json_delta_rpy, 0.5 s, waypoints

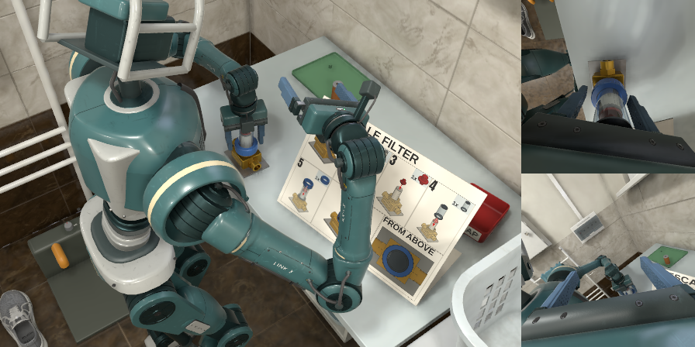R 324 -160 448, 21 97 -12, 91 -24 -33, 110. L 318 101 69, 2 0 -100, 96 -26 2, 72. Base. Camera -161 -798 1134, 33 56 -76, 87 -50 0

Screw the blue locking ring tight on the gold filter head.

{"left": {"position": {"x": 0.3, "y": -0.4, "z": 0.0}, "rotation": {"roll": 0.2, "pitch": 0.2, "yaw": -0.7}, "grip": 0.45}, "base": {"forward": 0.0, "left": -0.1, "turn_left": 0.0}}
